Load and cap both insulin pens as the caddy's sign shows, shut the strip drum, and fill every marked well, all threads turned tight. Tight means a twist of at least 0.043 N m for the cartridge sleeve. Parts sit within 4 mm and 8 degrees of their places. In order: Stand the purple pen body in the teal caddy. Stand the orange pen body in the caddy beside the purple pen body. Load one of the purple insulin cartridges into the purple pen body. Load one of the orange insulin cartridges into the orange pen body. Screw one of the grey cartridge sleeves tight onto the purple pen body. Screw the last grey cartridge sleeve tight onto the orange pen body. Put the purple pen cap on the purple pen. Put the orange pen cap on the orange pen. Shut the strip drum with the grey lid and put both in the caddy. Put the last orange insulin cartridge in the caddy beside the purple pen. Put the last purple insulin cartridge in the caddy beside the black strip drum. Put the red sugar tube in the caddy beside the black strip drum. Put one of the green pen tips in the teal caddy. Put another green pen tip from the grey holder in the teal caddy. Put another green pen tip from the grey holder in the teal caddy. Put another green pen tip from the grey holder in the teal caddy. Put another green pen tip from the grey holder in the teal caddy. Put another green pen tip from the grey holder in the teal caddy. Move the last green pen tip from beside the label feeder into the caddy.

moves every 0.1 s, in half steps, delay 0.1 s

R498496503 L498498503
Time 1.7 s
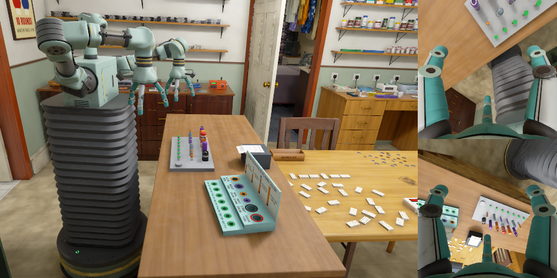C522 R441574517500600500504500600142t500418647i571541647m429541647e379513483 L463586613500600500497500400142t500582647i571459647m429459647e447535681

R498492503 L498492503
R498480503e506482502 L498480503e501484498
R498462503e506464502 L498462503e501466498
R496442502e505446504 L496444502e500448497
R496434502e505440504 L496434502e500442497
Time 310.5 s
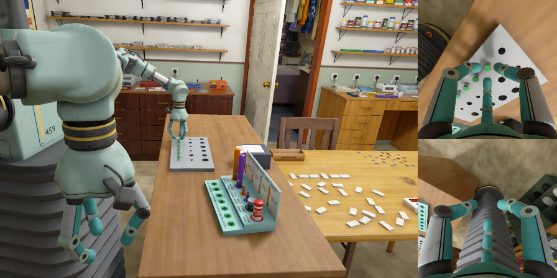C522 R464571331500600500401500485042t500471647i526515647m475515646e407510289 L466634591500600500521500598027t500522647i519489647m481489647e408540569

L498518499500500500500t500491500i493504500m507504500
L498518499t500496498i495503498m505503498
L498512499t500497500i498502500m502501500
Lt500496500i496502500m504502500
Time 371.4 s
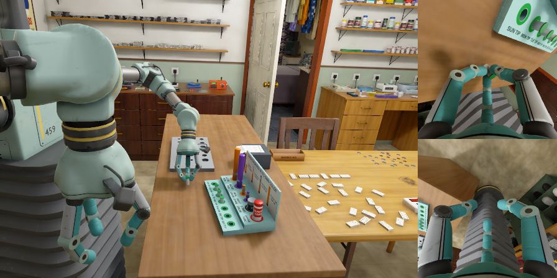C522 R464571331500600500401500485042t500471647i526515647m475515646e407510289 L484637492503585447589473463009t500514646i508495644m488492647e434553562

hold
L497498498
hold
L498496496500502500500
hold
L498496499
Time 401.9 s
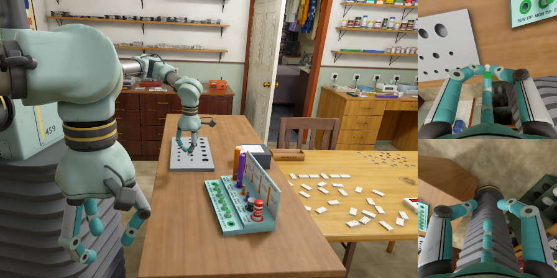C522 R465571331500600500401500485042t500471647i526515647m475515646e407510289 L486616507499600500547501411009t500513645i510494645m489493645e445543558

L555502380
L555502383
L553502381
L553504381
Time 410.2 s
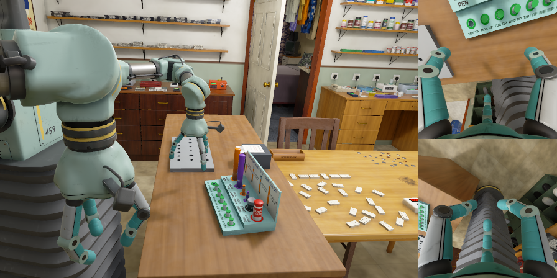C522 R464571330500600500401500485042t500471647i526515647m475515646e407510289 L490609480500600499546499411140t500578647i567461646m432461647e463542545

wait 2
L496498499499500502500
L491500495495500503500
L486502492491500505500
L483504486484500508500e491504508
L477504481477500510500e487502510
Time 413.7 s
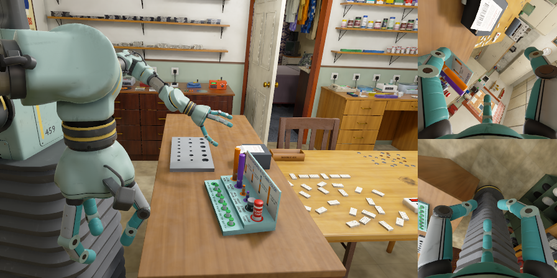C522 R464571331500600500401500485042t500471647i526515647m475515646e407510289 L518600534588547495525463589140t500578647i567461646m432461647e411541569

L483512538503484505500
L489504520502490504500
hold
hold
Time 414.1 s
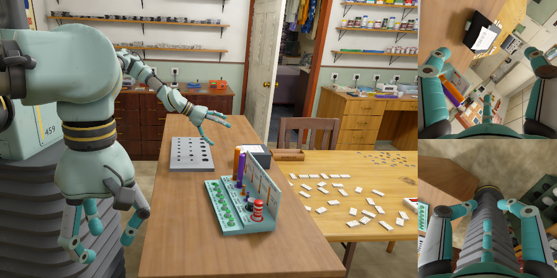C522 R464571331500600500401500485042t500471647i526515647m475515646e407510289 L516603541587550504518462591140t500578647i567461646m432461647e410540569

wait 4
L497496498
hold
hold
hold
L502504501498496499500
L505510504495492496500
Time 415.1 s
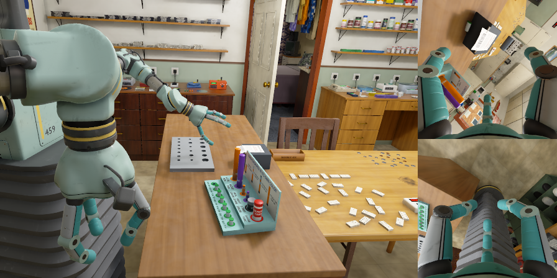C522 R464571331500600500401500485042t500471647i526515647m475515646e407510289 L516603541586550504517462591140t500578647i567461646m432461647e410540569

L508520506491484495500
L511528509488478493500
L516538512485470490500
L519544515482466488500
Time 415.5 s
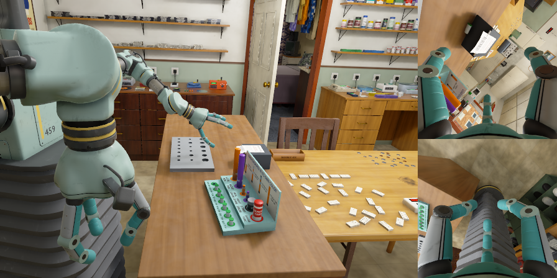C522 R464571331500600500401500485042t500471647i526515647m475515646e407510289 L517607542587548510507467594140t500578647i567461646m432461647e416543568

L523546519480462487500
L525546517477462487500
L529546515477460487500e580526477
L533544513477460487500e582528471
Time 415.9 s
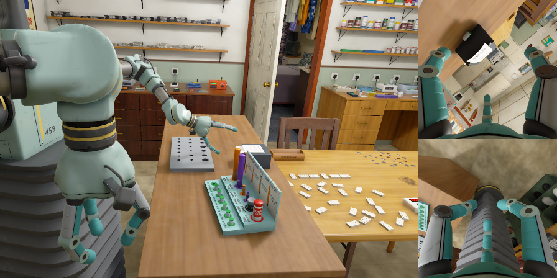C522 R464571331500600500401500485042t500471647i526515647m475515646e407510289 L522615546587544524484479596140t500578647i567461646m432461647e427548565

L540538511480464487500
L544538509483466489500
L544532509485472490500
L541526507488478493500
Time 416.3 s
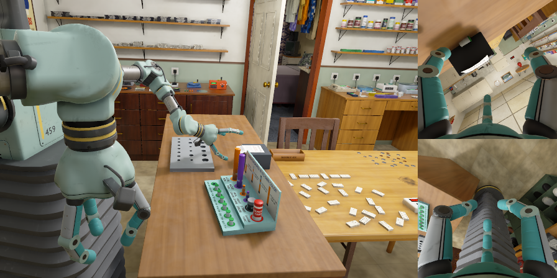C522 R464571331500600500401500485042t500471647i526515647m475515646e407510289 L529622548583541537463492592140t500578647i567461646m432461647e440553560

L533518506491484495500
L524512501
L514506501
L506500499498498499500
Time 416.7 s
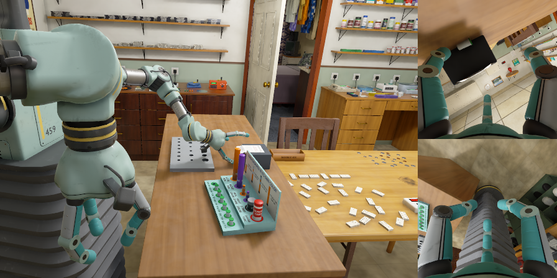C522 R464571331500600500401500485042t500471647i526515647m475515646e407510289 L535626549581541542454498589140t500578647i567461646m432461647e445555557

hold
L498496499
hold
hold
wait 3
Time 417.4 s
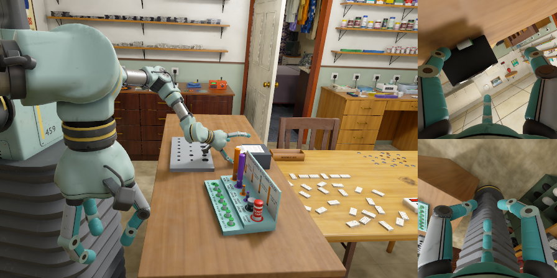C522 R464571331500600500401500485042t500471647i526515647m475515646e407510289 L536626549581541543454499589140t500578647i567461646m432461647e446556556

L504500501
L514502501502500501500
L524504501
L529504502
L526502506
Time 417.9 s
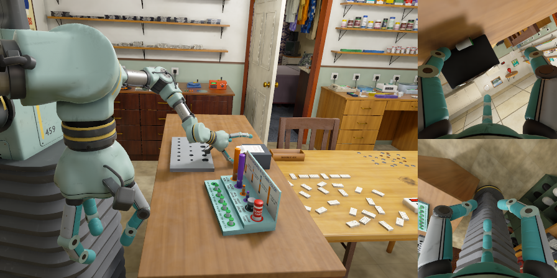C522 R464571331500600500401500485042t500471647i526515647m475515646e407510289 L539627550581541543454498589140t500578647i567461646m432461647e448557555

L521500506
L513498510
L506496512
L502496514
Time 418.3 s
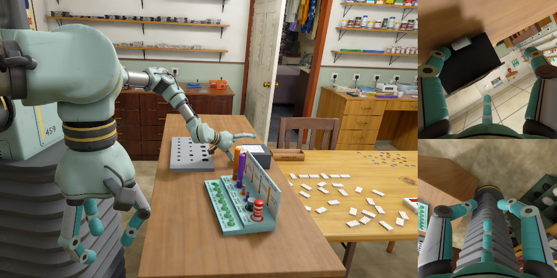C522 R464571331500600500401500485042t500471647i526515647m475515646e407510289 L542628551581541543454498589140t500578647i567461646m432461647e449557554

L498496516
L495498519
L495498519
L494498521
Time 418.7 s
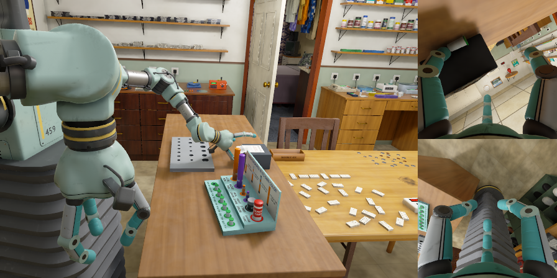C522 R464571331500600500401500485042t500471647i526515647m475515646e407510289 L542628554581541543454498589140t500578647i567461646m432461647e448557554

L494496518
L492496519
L494496518
L494498518
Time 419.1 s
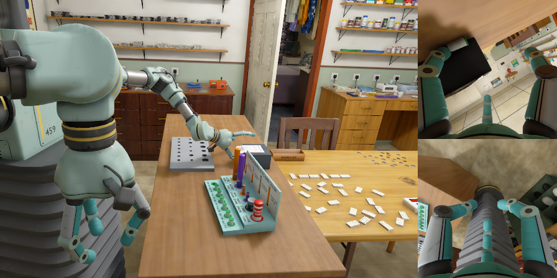C522 R464571331500600500401500485042t500471647i526515647m475515646e407510289 L542628557581541543454498589140t500578647i567461646m432461647e447556555

L493498515
L493498512
L494496508
hold
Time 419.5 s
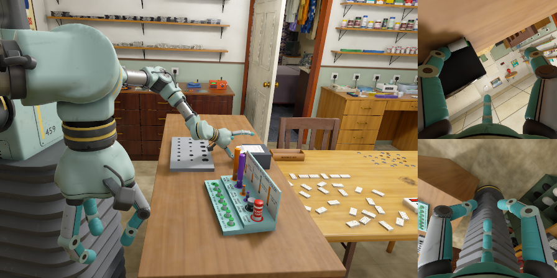C522 R464571331500600500401500485042t500471647i526515647m475515646e407510289 L541628560581541543454498589140t500578647i567461646m432461647e446556556

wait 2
L499496502
L499496507
L500496513
L500496516
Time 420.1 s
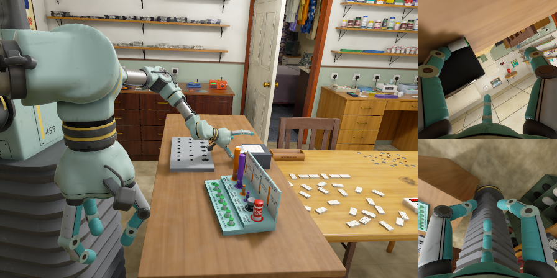C522 R464571331500600500401500485042t500471647i526515647m475515646e407510289 L541628561581541543454498589140t500578647i567461646m432461647e445556556

L499498517e504496498
L499498520e504494498
L499496520
L499496520
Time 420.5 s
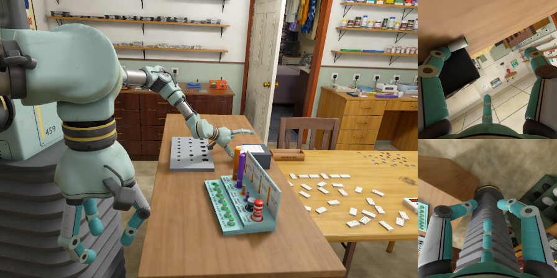C522 R464571331500600500401500485042t500471647i526515647m475515646e407510289 L541628564581541543454498589140t500578647i567461646m432461647e445555557

L498496519
L495498519
L495496516
L496496515
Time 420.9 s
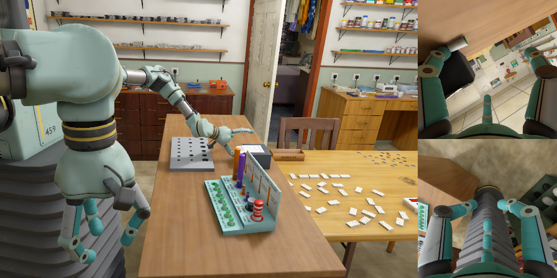C522 R464571331500600500401500485042t500471647i526515647m475515646e407510289 L541628568581541543454498589140t500578647i567461646m432461647e444555557

hold
hold
L497496500
hold
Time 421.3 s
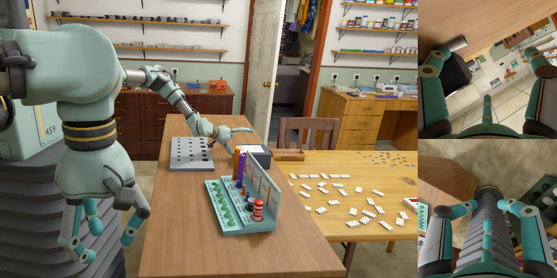C522 R464571331500600500401500485042t500471647i526515647m475515646e407510289 L541628569581541543454498589140t500578647i567461646m432461647e444555557

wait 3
L498496503
L498496509
L496496515
L496498518
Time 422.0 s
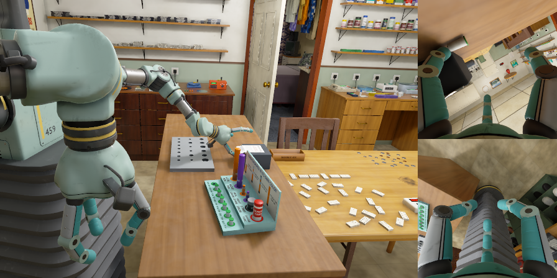C522 R464571331500600500401500485042t500471647i526515647m475515646e407510289 L541628570581541543454498589140t500578647i567461646m432461647e444555558

L495496519
L495496519
L494496513
L496496512
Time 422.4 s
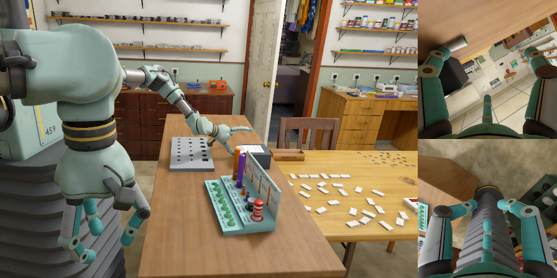C522 R464571331500600500401500485042t500471647i526515647m475515646e407510289 L541628574581541543454498589140t500578647i567461646m432461647e443554558

hold
L496496502
L488494496
L479490491
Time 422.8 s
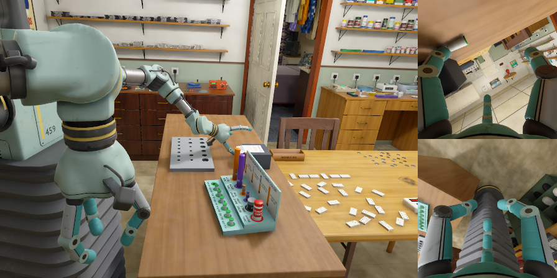C522 R464571331500600500401500485042t500471647i526515647m475515646e407510289 L540628575581541543454498589140t500578647i567461646m432461647e442554558

L467482487
L458476482t500495500i496503500m504502500
L447466476t500487500i489506500m511506500
L440458473i489506500m510506500
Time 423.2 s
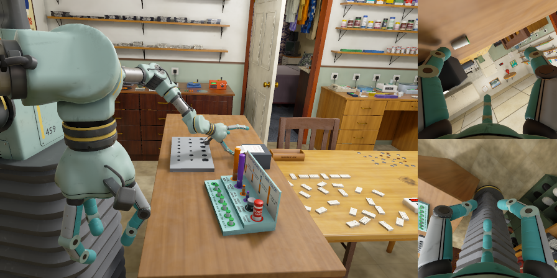C522 R464571331500600500401500485042t500471647i526515647m475515646e407510289 L535625573581541543454498589134t500575647i565463647m435462647e437552561

L438448471t500492500i490506500m510506500
L441442468t500495500i489506500m510506500
L446438468t500496500i489506500m510506500
L449436465t500495500i489506500m510506500
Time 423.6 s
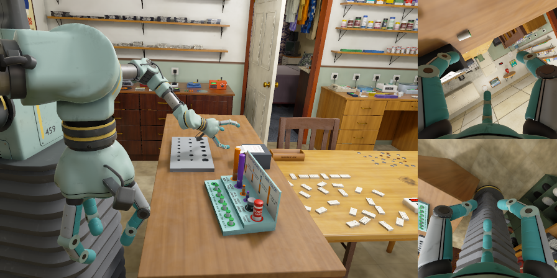C522 R464571331500600500401500485042t500471647i526515647m475515646e407510289 L525617568581541543454498589105t500563647i551470647m448470647e427547566

L452434464t500493500i489506500m510506500
L453432465t500492500i490506500m510506500
L458440469t500491500i490506500m510506500
L464446474t500491500i490506500m510506500
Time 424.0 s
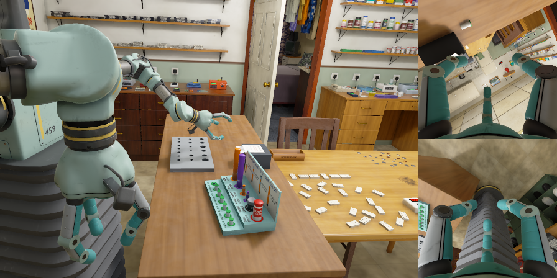C522 R464571331500600500401500485042t500471647i526515647m475515646e407510289 L517606562581541543454498589081t500555647i538477647m460477647e418544568

L472460478t500491500i490506500m510506500
L480468484t500489500i490506500m511506500
L486482492t500488500i491506500m511506500
Lt500488500i496503500m505503500
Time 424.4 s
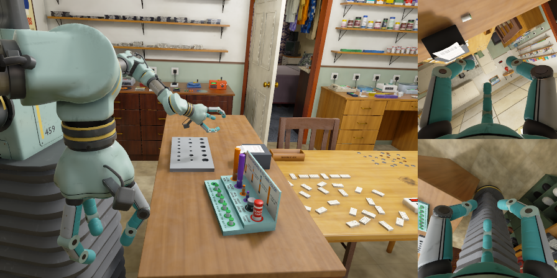C522 R464571331500600500401500485042t500471647i526515647m475515646e407510289 L512600558581541543454498589055t500543647i527484647m472484647e414542569

L497496498t500487500i496502500m505503500
Lt500496499m502501499
Lt500496499i492504498m508505498
Lt500495500i499501500m501501500
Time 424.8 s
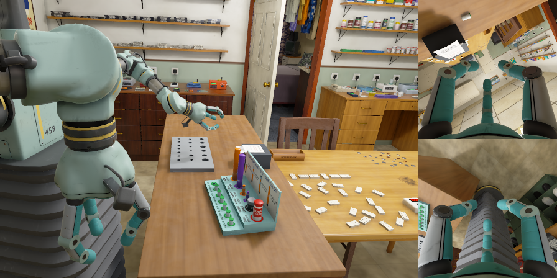C522 R464571331500600500401500485042t500471647i526515647m475515646e407510289 L512599558581541543454498589039t500531647i522487647m478487646e414542569

L498496499500502500500t500496499i498501499m502501499
L502496497503506500500t500494498i495503498m505503498
L511496493504510501500t500499500i501500500m499500500
L519496489509516502500t500497499i498502499m503501499
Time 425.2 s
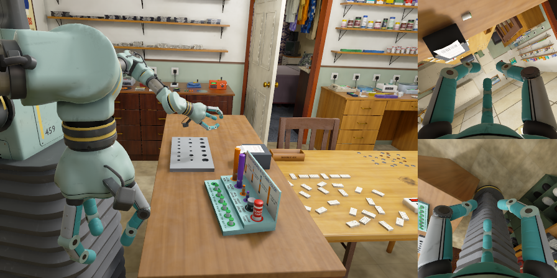C522 R464571331500600500401500485042t500471647i526515647m475515646e407510289 L513599558581541542456497590028t500525645i517490645m482490645e413542569

L528494484512522504500t500496499i496502498m504502498
L535494482516528505500t500500501i503498501m497498501
L540492475521534506500i505497502m495497502
L544490471525540504500
